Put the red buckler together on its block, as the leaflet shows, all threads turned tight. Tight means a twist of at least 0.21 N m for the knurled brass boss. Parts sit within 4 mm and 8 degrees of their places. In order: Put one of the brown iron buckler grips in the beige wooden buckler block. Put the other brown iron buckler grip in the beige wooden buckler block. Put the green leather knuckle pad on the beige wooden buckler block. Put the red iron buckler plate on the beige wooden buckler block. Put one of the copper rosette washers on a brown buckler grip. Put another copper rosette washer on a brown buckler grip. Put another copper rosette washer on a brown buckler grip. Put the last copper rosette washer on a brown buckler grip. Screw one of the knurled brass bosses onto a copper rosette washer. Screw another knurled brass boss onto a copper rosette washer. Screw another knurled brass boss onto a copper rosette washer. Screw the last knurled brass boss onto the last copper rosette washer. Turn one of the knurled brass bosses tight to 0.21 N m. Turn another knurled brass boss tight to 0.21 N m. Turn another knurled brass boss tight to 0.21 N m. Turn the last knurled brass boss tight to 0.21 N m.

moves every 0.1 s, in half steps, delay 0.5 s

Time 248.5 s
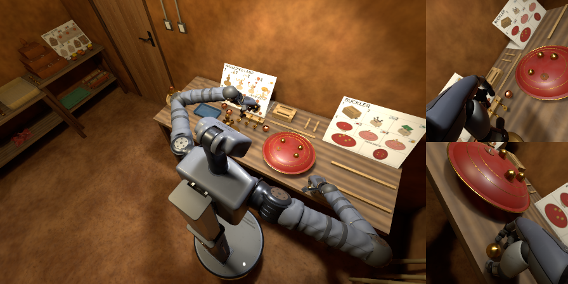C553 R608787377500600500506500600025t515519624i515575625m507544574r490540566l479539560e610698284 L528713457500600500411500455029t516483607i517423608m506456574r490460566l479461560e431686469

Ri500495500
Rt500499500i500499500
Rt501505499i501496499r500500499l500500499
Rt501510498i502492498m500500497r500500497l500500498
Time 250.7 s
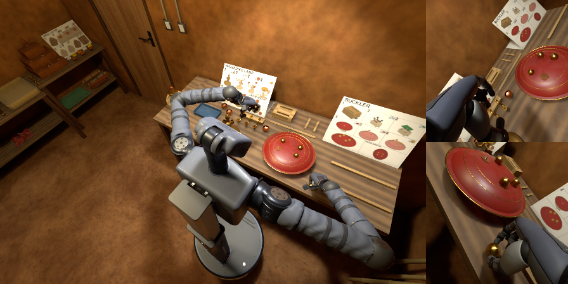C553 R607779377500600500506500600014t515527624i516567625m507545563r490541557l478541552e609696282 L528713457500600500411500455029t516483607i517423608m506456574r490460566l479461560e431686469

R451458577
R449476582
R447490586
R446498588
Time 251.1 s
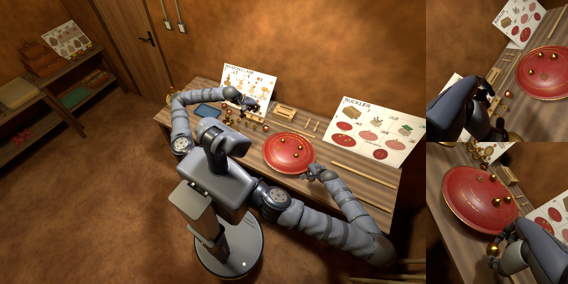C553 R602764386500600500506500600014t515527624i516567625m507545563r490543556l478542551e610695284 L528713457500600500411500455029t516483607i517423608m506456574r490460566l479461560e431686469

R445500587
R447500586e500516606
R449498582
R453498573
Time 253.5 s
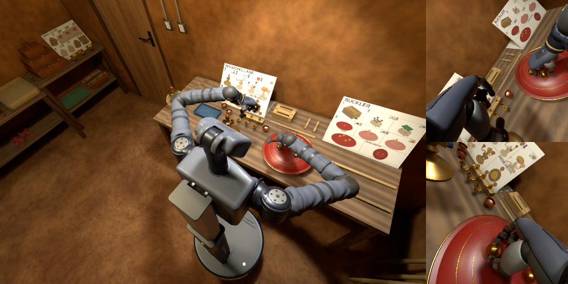C553 R572764436500600500506500600014t515527624i516567625m507545563r490543556l478542551e613708343 L528713457500600500411500455029t516483607i517423608m506456574r490460566l479461560e431686469

R511502485t501508498i500492498
R520502472t500503500i500497500
R519502464t499497501i500499500
R508502464t499493501i501499499
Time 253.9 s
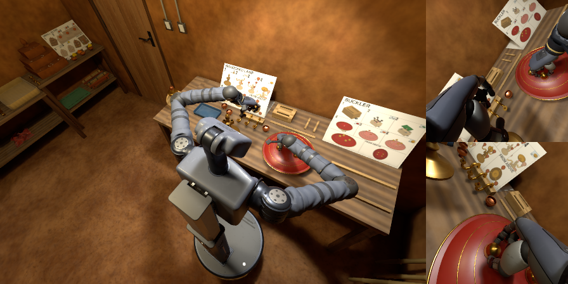C553 R572766436500600500506500600014t515527624i516567625m507545563r490543556l478542551e613709343 L528713457500600500411500455029t516483607i517423608m506456574r490460566l479461560e431686469

R498502466t500493500i502498499
R491502472t500494500i502498499
R484500477
R478500481
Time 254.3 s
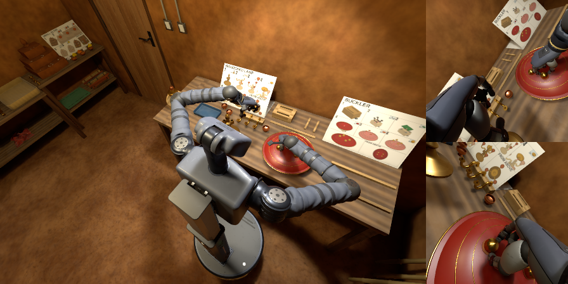C553 R574766433500600500506500600012t516531623i514571626m507545563r490543556l478542551e614709340 L528713458500600500411500455029t516483607i517423608m506456574r490460566l479461560e431686469

R473500487i502498500
R470500497
R471502506i502501501
R474502514i502503501
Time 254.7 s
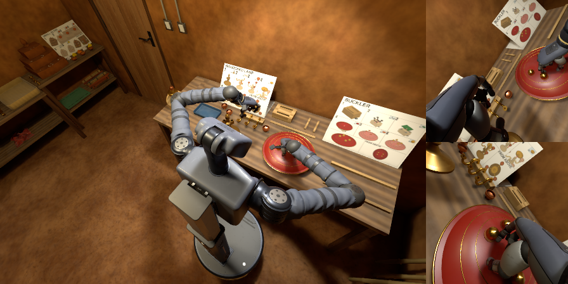C553 R575766427500600500507500600022t515523624i514574625m507545563r490543556l478542551e615709334 L528713457500600500411500455029t516483607i517423608m506456574r490460566l479461560e431686469

R482504520i501506501e495500526
R491504524e495498526
R502502525i499509501e494500522
R509502524i499510501e497498516
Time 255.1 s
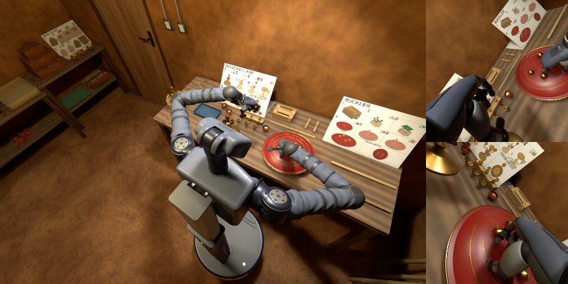C553 R571766425500600501507499600020t515521624i516568624m507545563r490543556l478542551e615710333 L528712457500600500411500455029t516483607i517423608m506456574r490460566l479461560e431686469

R519502522i498511501
R527500517i498511501
R536500508i498510501
R536502499 L505500498
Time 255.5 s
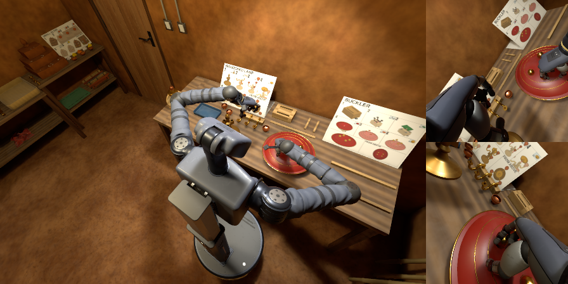C553 R567766428500600500506500600019t515521624i518566624m507545563r490543556l478542551e614710338 L528712457500600500411500455029t516483607i517423608m506456574r490460566l479461560e431686469

R526502488i498497500
R515500483i498494500
R507500479i498492499
R499500478i500490499 L497500501
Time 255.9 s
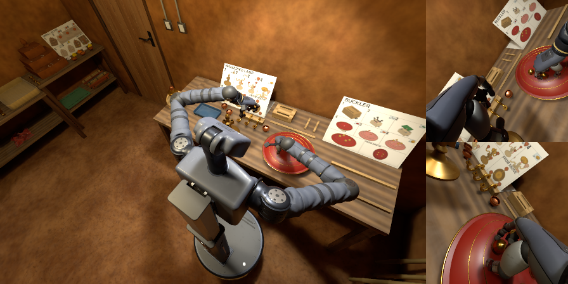C553 R569766432500600500505500600026t515521624i517579626m507545563r490543556l478542551e613710341 L527713457500600500411500455029t516483607i517423608m506456574r490460566l479461560e431686469

R494500475i501488499
R487500476i503488499
R477500483i503488499
R472500489
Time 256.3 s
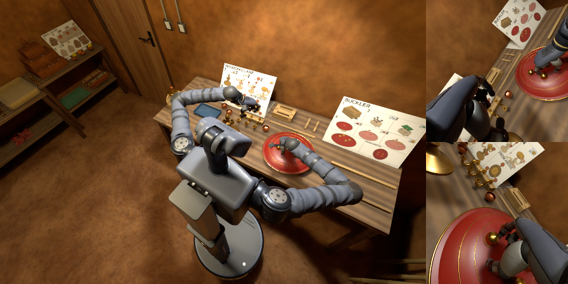C553 R575766430500600500506500600027t515521624i514582626m507545563r490543556l478542551e614709337 L528713457500600500411500455029t516483607i517423608m506456574r490460566l479461560e431686469

R471500500
R474502508i501500500 L499500502
R480502515i501503501
R487502518i501505501
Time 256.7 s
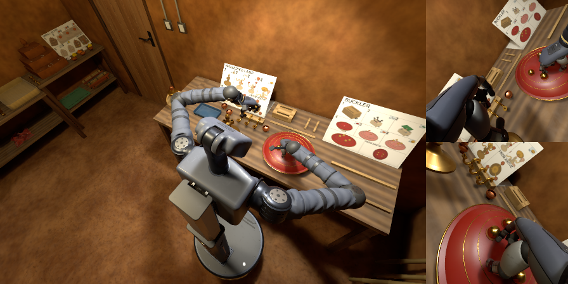C553 R574766426500600500507500600022t515521624i514572625m507545563r490543556l478542551e615709333 L528713457500600500411500455029t516483607i517423608m506456574r490460566l479461560e431686469

R494502523i500507501
R502502525i500508501
R511502525i499510502
R520500523i498512502e500492509
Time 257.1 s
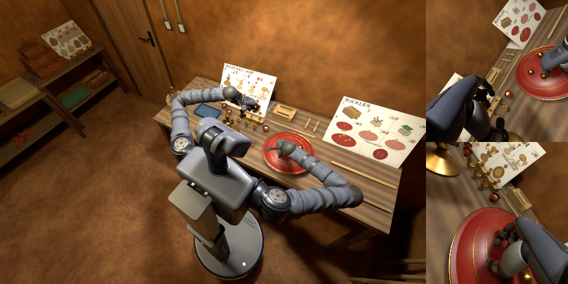C553 R569766426500600500506500600019t515521624i516565624m507545563r490543556l478542551e614710334 L528713457500600500411500455029t516483607i517423608m506456574r490460566l479461560e431686469

R528500515i498512502e504488502
R537500506i498512501
R537502495i496505500
R528502487i497498499
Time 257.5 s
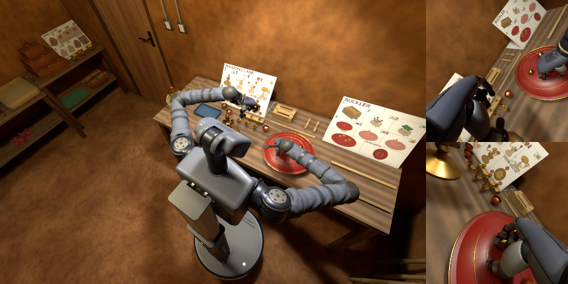C553 R567766430500600500506500600018t515521624i518565624m507545563r490543556l478542551e613711339 L528712457500600500411500455029t516483607i517423608m506456574r490460566l479461560e431686469

R518500480i498494499
R506500477i500492499
R497500479i501491500
R490500478i502489500
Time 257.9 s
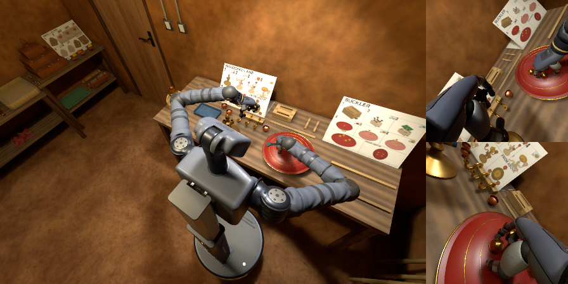C553 R571766433500600500505500600027t515521624i517582626m507545563r490543556l478542551e614710340 L528713458500600500411500455029t516483607i517423608m506456574r490460566l479461560e431686469

R483500479i503488500
R477500483i502491499
R471500491i503493499
R471500502
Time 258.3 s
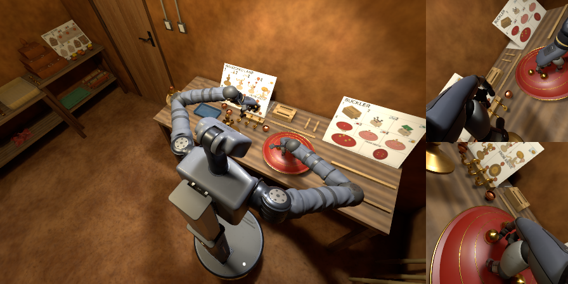C553 R575766429500600500507500600027t515521624i513581625m507545563r490543556l478542551e615709335 L528713457500600500411500455029t516483607i517423608m506456574r490460566l479461560e431686469

R475502511i502501500
R481502518i501504501
R490502522i500506501
R495502524i499507501
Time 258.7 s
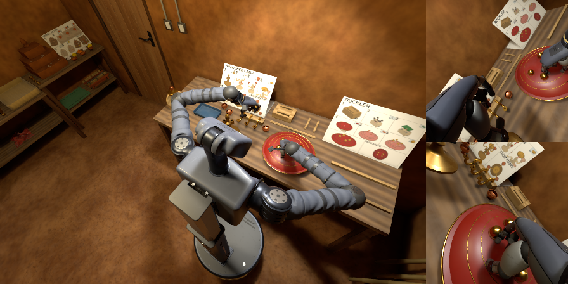C553 R573766425500600500507500600021t515521624i515569625m507545563r490543556l478542551e615709333 L528712457500600500411500455029t516483607i517423608m506456574r490460566l479461560e431686469

R504502524i499509501
R515500525i499511502
R523500522i498513502
R530500516i498513502e502490501
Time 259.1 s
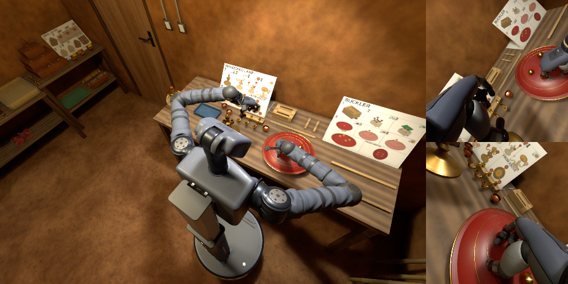C553 R568766427500600500506500600019t515521624i517565624m507545563r490543556l478542551e614711336 L528713457500600500411500455029t516483607i517423608m506456574r490460566l479461560e431686469

R540500505i496513501e507484490
R538502493i497504500
R525502485i498498500 L503500497
R512498484i499495500
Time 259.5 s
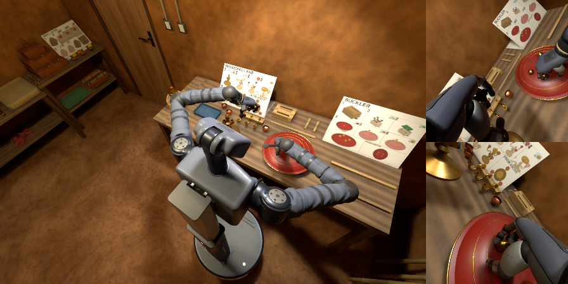C553 R567766431499600500505500600019t515521624i518566624m507545563r490543556l478542551e613711340 L527712457500600500411500455029t516483607i517423608m506456574r490460566l479461560e431686469

R503498488i500493500 L496498500
Ri501491499 L497500501
Ri502490499
R498500499i502489499
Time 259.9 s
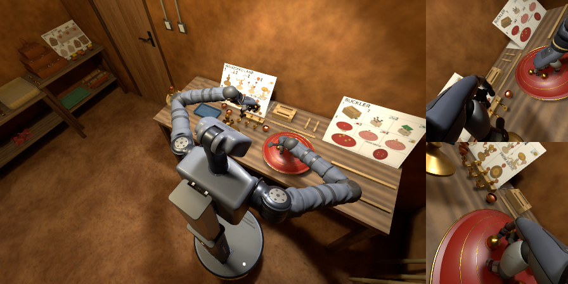C553 R574767431500600500506500600027t515521624i515582626m507545563r490543556l478542551e614709339 L528713457500600500411500455029t516483607i517423608m506456574r490460566l479461560e431686469

R497500497i502489499
R494500489i502489499
R492500479i503489499
R487500476
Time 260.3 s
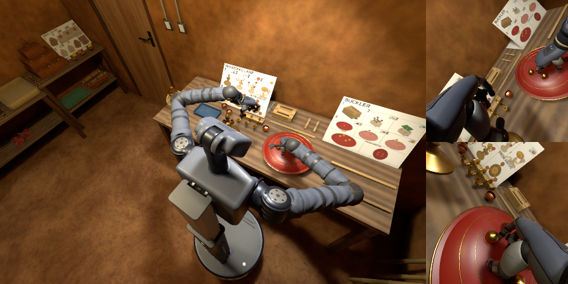C553 R575766430500600500506500600026t515521624i514580625m507545563r490543556l478542551e615709336 L528713457500600500411500455029t516483607i517423608m506456574r490460566l479461560e431686469

R479498479t500499500m500500501
R475498486
R474500495i501500500
R478502505i500503500
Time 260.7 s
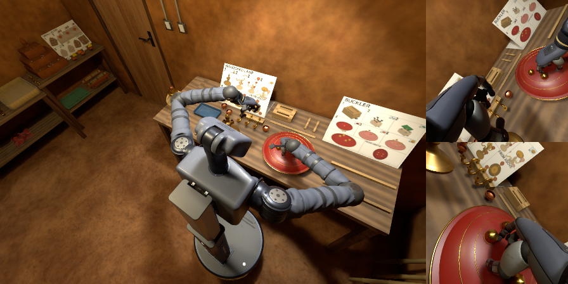C553 R575767429500600500507500600024t515521624i514576625m507545563r490543556l478542551e615709335 L528713458500600500411500455029t516483607i517423608m506456574r490460566l479461560e431686469

R482502511i500504501
R486502516i500506501
R491500520i500507501
R497500525i499508501
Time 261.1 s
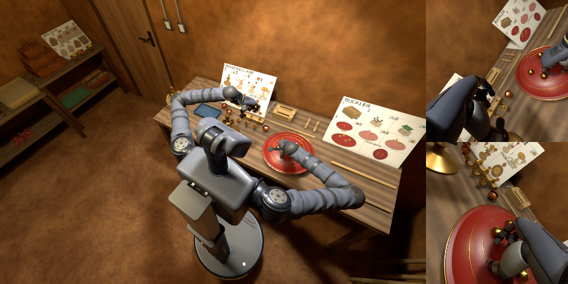C553 R572766425500600500507500600020t515520624i517565624m507545564r490543556l478542551e615709333 L528713457500600500411500455029t516483607i517423608m506456574r490460566l479461560e431686469

R507500528i499509501
R518500524i498511502
R525500518i498511501
R533500511i497511501
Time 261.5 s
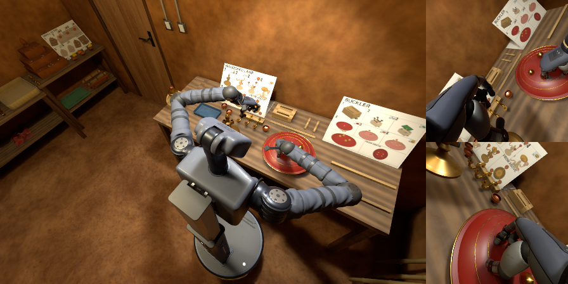C553 R568766427500600500506500600020t515520624i517566624m507545564r490543556l478542551e614711336 L528713457500600500411500455029t516483607i517423608m506456574r490460566l479461560e431686469

R537502501
R531500490 L503500497
R523498484i499496500
R512498479i499493500
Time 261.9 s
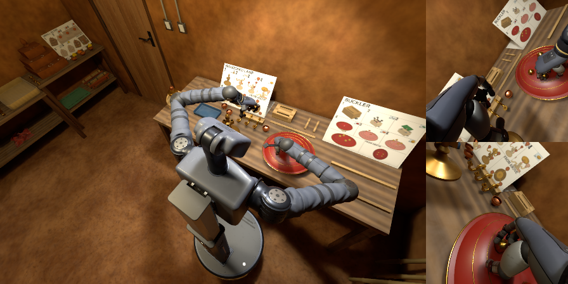C553 R567766431499600500505500600022t515520624i518570625m507545564r490543556l478542551e613711340 L528713457500600500411500455029t516483607i517423608m506456574r490460566l479461560e431686469

R504500478i500491500 L497498501
R495500478i501490499e505494485
R489500477i502489499e503494488
R478500481i503488499
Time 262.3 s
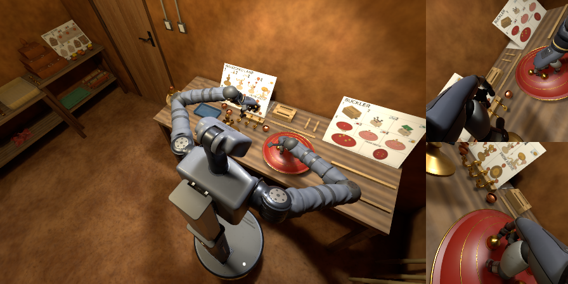C553 R574766431500600500506500600028t515520624i515582625m507545564r490543556l478542551e614710338 L528713457500600500411500455029t516483607i517423608m506456574r490460566l479461560e431686469

R473500487m500499501r500499501l500499501
R469500497
R475500506i501500500
R481502513i501503501r500500501
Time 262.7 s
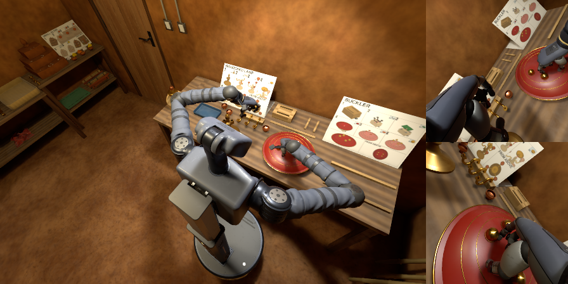C553 R575766427500600500507500600027t515520624i513579625m507545564r490543556l478542551e615709334 L528713458500600500411500455029t516483607i517423608m506456574r490460566l479461560e431686469

R487502518i501505501
R494500522i500506501
R500500524i499508501
R509500524i499510501
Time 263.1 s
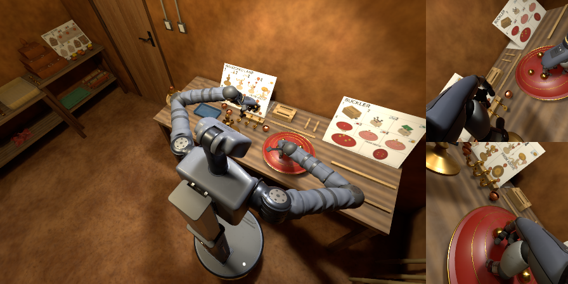C553 R570766425500600500507500600020t515520624i516567624m507544564r490542557l478541552e615710334 L528712457500600500411500455029t516483607i517423608m506456574r490460566l479461560e431686469

R518500524i498511501 L502502501
R527500517i498511501
R535500510i497510501
R536500499
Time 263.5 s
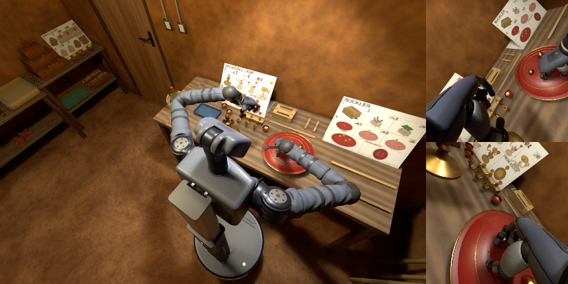C553 R567766428500600500506500600019t515520624i517565624m507544565r490542557l478541552e613711338 L528712457500600500411500455029t516483607i517423608m506456574r490460566l479461560e431686469

R529500489i498498500
R519498482i499495500
R510498478i500494500
R502500477i501492499
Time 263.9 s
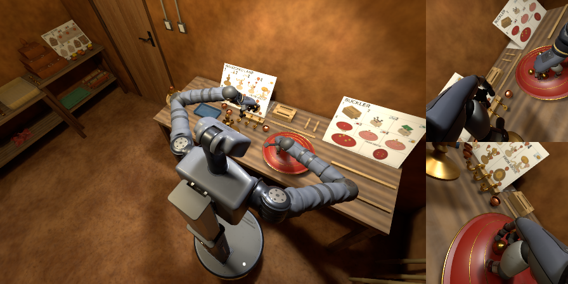C553 R569766432500600500505500600026t515520624i517578626m507544565r490542557l478541552e613711341 L528713457500600500411500455029t516483607i517423608m506456574r490460566l479461560e431686469

R494500475i501491499
R485500475i502490499e503496488
R476500480i503490499e502496496
R469500490
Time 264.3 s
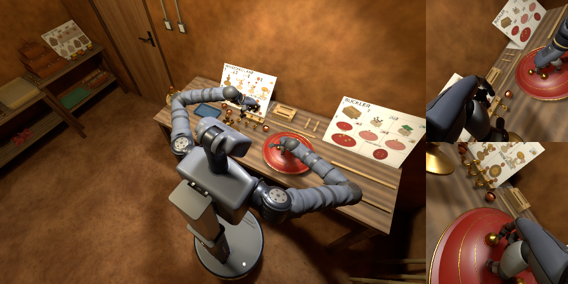C553 R575766430500600500506500600027t515520624i514581626m507544565r490542557l478541552e614710337 L528713457500600500411500455029t516483607i517423608m506456574r490460566l479461560e431686469

R471500500
R476500509
R481500513i500503501
R487500518i500505501
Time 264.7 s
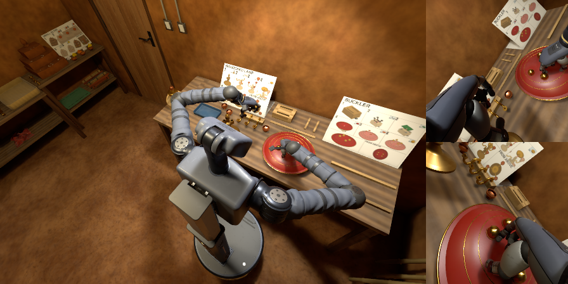C553 R574766425500600500507500600023t515520624i514573625m507544565r490542557l478541552e615709333 L528713457500600500411500455029t516483607i517423608m506456574r490460566l479461560e431686469

R493500525
R503500528i499506501
R512500527i499507501
R521500521i498508501
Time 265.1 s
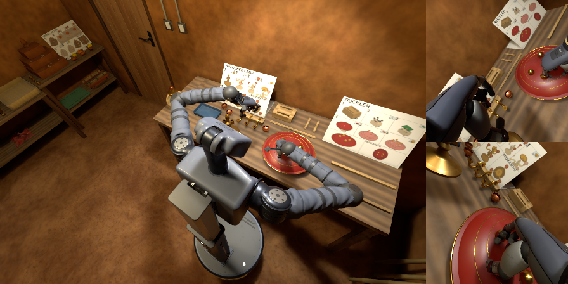C553 R568766426500600500506500600021t515520624i516568624m507544565r490542557l478541552e614710335 L528713457500600500411500455029t516483607i517423608m506456574r490460566l479461560e431686469

R528500515i498508501
R535500505i497507501
R536500494
R529500485i498498500
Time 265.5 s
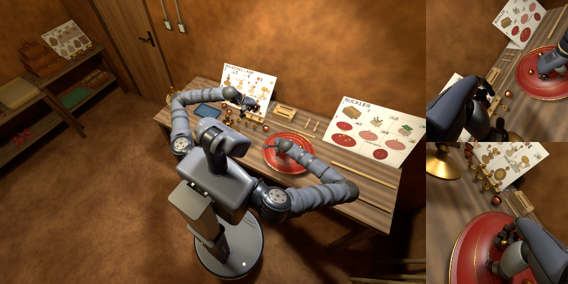C553 R567766430500600500506500600021t515520624i517568625m507544565r490542557l478541552e613711340 L528713457500600500411500455029t516483607i517423608m506456574r490460566l479461560e431686469

R519500478i500495499
R507500475i501493499
R499500473i502491499
R489500475i502491499
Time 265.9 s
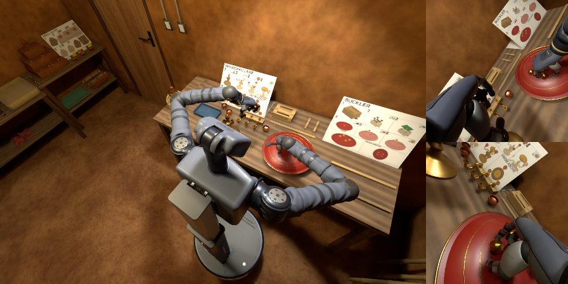C553 R571766433500600500505500600027t515520624i515580626m507544565r490542557l478541552e613710340 L528713457500600500411500455029t516483607i517423608m506456574r490460566l479461560e431686469

R484500477i502490499
R484500486i503492499
Ri502495500
hold
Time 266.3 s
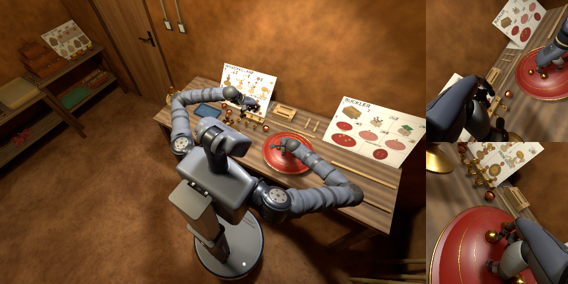C553 R575766429500600500507500600027t515520624i513579625m507544565r490542557l478541552e615709335 L528713457500600500411500455029t516483607i517423608m506456574r490460566l479461560e431686469

R500500500i501501501
hold
R496498494i501503500
R494494489i500504500
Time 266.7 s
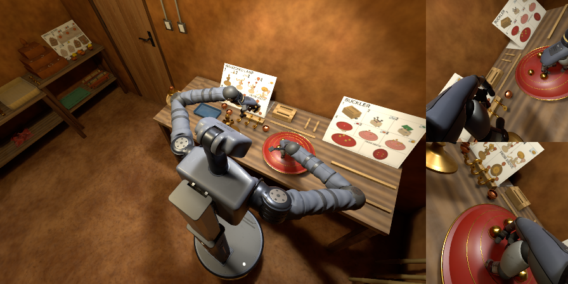C553 R573766425500600500507500600021t515520624i516569624m507544565r490542557l478541552e615710332 L528713457500600500411500455029t516483607i517423608m506456574r490460566l479461560e431686469

R498486490i499504500m500500502r500500502l501500501e505486494
R501478494m500500505
R502470496i499502500m500500506r500497504l501498505
R501464498t500499500m500500506r500497504l500499504
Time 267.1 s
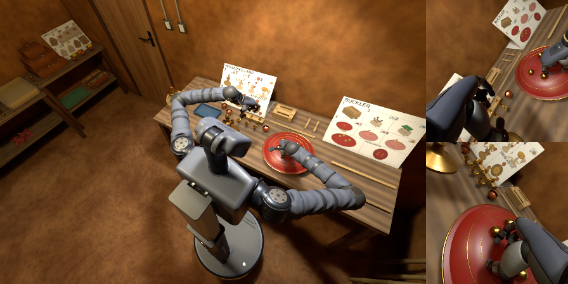C553 R573766425500600500506500600021t515520624i517568625m507544565r490542557l478541552e615710332 L528713457500600500411500455029t516483607i517423608m506456574r490460566l479461560e431686469

R500462500m499500505r500498504
R500466500l500500503
R500478500m500500502r500500502l500500502
Rr500500502
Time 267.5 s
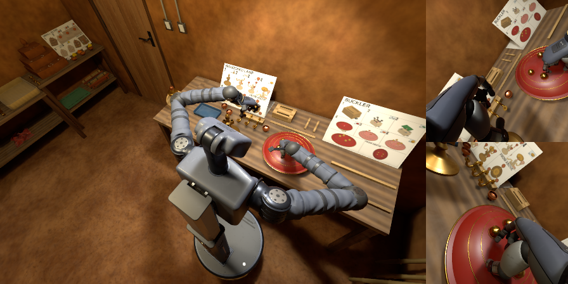C553 R573763423500600500506500600023t515520624i516573625m507544568r490542559l478541553e616708331 L528713457500600500411500455029t516483607i517423608m506456574r490460566l479461560e431686469

Rl501500501
Rr500501501
Ri500501500r500501501
Rt500497501i500505502m499500504
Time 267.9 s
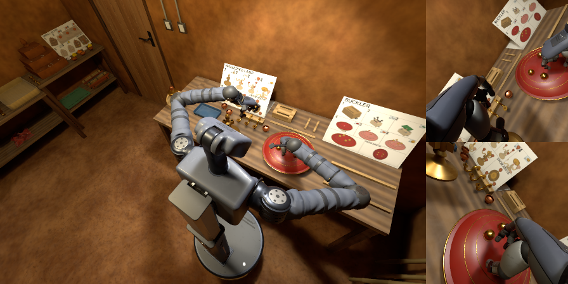C553 R573755423500600500506500600024t515519624i515574625m506544574r490539564l478540558e617704331 L528713457500600500411500455029t516483607i517423608m506456574r490460566l479461560e431686469

Rt500487502i502516503m499505523
Rt500477501i504521501m498522542
Rt500474498i507522498m498554544
Rt500481497i507517497m498554527l500499501
Rm503536508
Ri502504499m503517500
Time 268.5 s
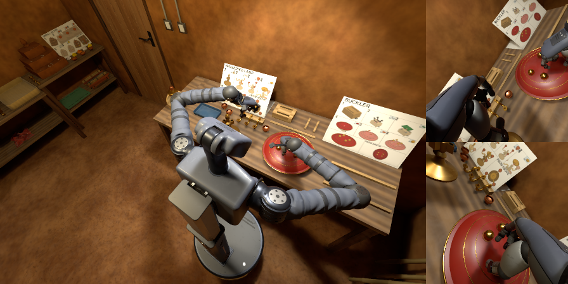C553 R573755423500600500506500600026t515519624i515576625m506543575r490540566l479540559e617704331 L528713457500600500411500455029t516483607i517423608m506456574r490460566l479461560e431686469

hold
R500500500500498500500t500503501i500496501m501495500
R500500504500492500500t500512502i500489501m500489500
R498502508500484500500t500516502i500486501m500489500
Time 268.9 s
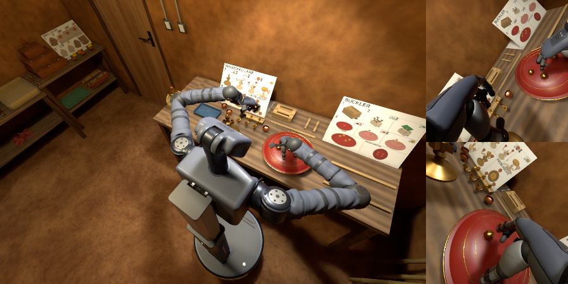C553 R573755423500600500506500600089t515492624i522602625m504589626r490540566l479539559e617704331 L528713457500600500411500455029t516483607i517423608m506456574r490460566l479461560e431686469

R499504511500476500500t500512500i500489499m500489499
R500504513500470500500t500508499i500490499m500489499
R498504514500466500500t500508499i500489500m500488500
R498504514500464500500t500512500i500487501m500488501
